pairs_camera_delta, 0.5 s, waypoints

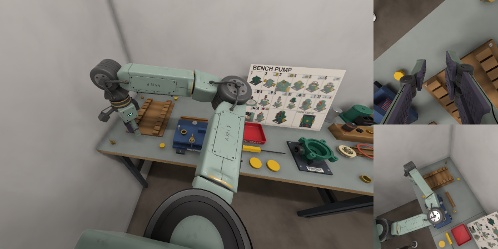R -223 24 538, 0 68 74, -69 -53 49, 28. Base. Camera 520, 0 -67 -74

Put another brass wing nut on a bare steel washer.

position x=-58 y=+9 z=+14 rotation rx=-0.3 ry=-41.7 rz=-45.4
